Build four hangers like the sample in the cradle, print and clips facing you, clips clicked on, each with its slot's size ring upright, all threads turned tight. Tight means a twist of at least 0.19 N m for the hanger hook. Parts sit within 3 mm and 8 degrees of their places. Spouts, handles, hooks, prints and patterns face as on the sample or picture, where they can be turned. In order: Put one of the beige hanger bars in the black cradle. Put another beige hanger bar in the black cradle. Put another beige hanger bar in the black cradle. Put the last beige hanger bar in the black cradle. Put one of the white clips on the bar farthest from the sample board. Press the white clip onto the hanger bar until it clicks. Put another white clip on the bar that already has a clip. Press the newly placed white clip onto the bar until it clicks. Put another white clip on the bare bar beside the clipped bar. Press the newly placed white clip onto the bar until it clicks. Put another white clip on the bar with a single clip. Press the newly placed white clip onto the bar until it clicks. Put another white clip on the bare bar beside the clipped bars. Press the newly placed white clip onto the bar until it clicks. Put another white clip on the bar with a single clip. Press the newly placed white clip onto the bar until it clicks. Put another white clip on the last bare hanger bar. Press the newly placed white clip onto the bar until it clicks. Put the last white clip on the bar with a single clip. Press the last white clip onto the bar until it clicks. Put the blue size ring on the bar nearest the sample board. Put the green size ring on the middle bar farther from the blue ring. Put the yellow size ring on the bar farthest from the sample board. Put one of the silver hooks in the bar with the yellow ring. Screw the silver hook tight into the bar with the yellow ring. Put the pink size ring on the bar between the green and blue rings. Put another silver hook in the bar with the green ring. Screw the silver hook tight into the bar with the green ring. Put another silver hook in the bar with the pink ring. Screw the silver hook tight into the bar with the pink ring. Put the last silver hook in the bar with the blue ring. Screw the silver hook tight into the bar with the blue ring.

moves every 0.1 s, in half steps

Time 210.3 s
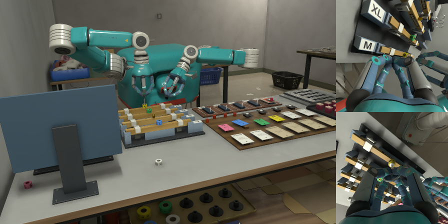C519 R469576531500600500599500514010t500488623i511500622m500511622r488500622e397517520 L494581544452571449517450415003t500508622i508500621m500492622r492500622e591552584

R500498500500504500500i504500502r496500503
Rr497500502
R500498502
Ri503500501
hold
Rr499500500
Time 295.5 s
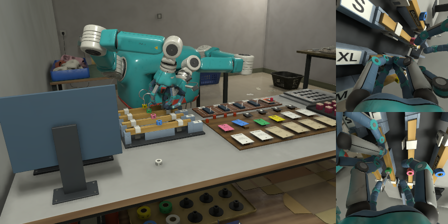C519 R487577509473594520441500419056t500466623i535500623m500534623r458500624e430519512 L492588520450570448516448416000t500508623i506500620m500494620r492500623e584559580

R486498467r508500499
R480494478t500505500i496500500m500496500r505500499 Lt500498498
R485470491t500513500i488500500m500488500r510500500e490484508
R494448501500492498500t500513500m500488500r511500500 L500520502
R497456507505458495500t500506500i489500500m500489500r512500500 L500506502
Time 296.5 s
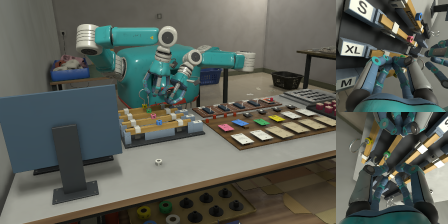C519 R481569507472596505523512403022t500482622i518500622m500518622r480500622e424518512 L495583523451571449515450415003t500508623i507500621m500492622r492500622e587555581

R488494512514398490500t500498501m500502501 L525490527
R487494514514398488500 L517494519
R485494514514398488500 L508496512
R487494514514398490500e461510501 Li498500499
R487494514512398490500
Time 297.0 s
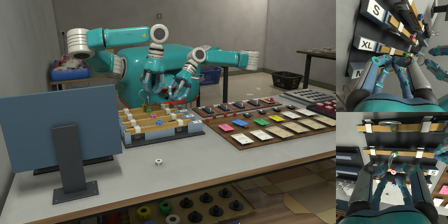C519 R478568510482598495592515464026t500480623i519500623m500519623r480500623e415521512 L499582527451571449516450415003t500508623i507500621m500492622r492500622e591555584

R488492512512398490500 Lm500503499
R486494512514400490500
R486494512514398490500
R487494514514398488500e465516504 Lt500497499
R488494512512406490500e469512504
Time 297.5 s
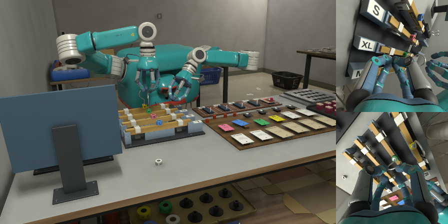C519 R475567513495600496588506546026t500480623i519500623m500519623r480500623e405526512 L499581527451571449516450415002t500508623i507500621m500492622r492500622e591555584

R493494507507440493500
R497496504502476498500
R500498502
hold
hold
hold
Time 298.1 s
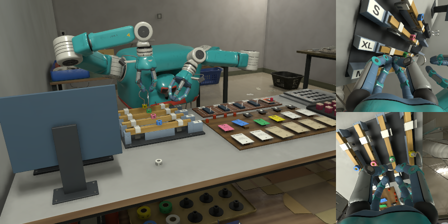C519 R474566514500600500566500575026t500480623i519500623m500519623r480500623e403527512 L499582527451571449516450415002t500507624i508500622m500492622r492500622e591555584

Lt500496499m500503499
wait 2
Lt500497498
Lm500504498
hold
R500514502
R500544502500498500500
R498552502500512500500t500505500i496500500m500495500r504500500
R498534502500536500500
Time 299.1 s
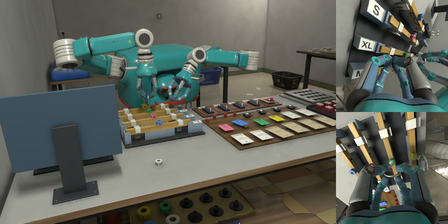C519 R474574514500600500568500573024t500481623i519500623m500519623r481500623e403530511 L499582527451571449516450415002t500507623i508500622m500492622r492500622e591555584

R498512502500564500500t500505500i495500500m500495500r505500500
R500502502500586500500t500503499i496500499m500496499r504500499
R500498502500598500500t500507497i490500496m500490496r510500496e499486506
R500498502500600500500t500511494i484500491m500484491r516500491
R500496502500602500500t500510494i484500491m500485491r516500491
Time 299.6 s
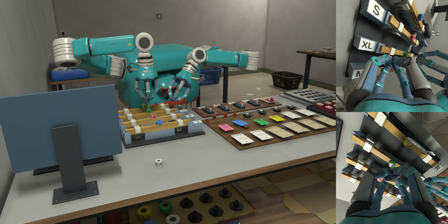C519 R474576514500600500600500506002t500491620i509500620m500507620r491500620e402528512 L499582527451571449516450415002t500507623i508500622m500492622r492500622e591555584

R498496502500604500500t500495503i505500503m500507504r495500503
R500496500498596500500i506500504r494500504e499486506
R500496502498578500500m500507504
R500496502500564500500i503500502r497500502
R500498502500558498500i503500501
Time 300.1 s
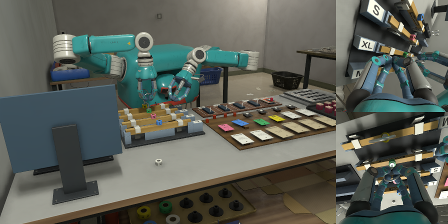C519 R474576514500600500575500434013t500487623i512500623m500513623r488500623e402526513 L499582527451571449516450415002t500507623i508500622m500492622r492500622e591555584

R500498502500544498500i504500501r497500501
R500498502500522500500
Lm500504498
Ri505500502
Rr497500501
R500498502500504500500 Lm500505498
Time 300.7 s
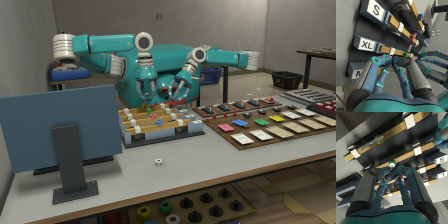C519 R474576514500600500561500421013t500487623i512500623m500513623r487500623e402525514 L499582527451571449516450415002t500507623i508500622m500492622r492500622e591555584

R500498502500508500500i505500502
R500498502500510500500
Ri506500502r496500501
hold
hold
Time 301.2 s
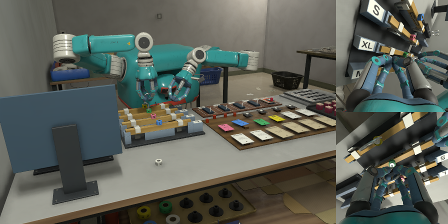C519 R474576514500600500557500418013t500487623i513500623m500513623r487500623e402525514 L499582527451571449516450415001t500507623i508500622m500493622r492500622e591555584

R500496502500506500500
R500496500500510500500
hold
Ri506500503
Ri507500503
Rr496500502
R498498502500500500500t500496500i511500502m500504500r492500502 L500498500
